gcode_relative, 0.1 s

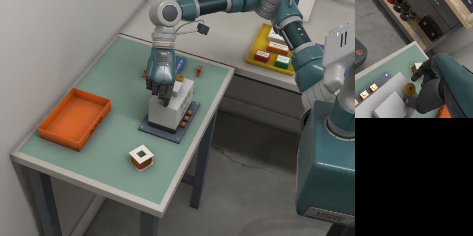R 471 -168 129, 0 -1 -100, -21 98 -1, 18, tips 15 23 125, 15 70 125, 7 43 70, -10 41 61, -22 40 55. Base. Camera 294 740 977, 11 -70 -71, -97 -22 7

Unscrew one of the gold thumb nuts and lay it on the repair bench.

G91 G1 X0.0 Y0.0 Z0.0 A0.1 B0.0 C-11.2 S18.6
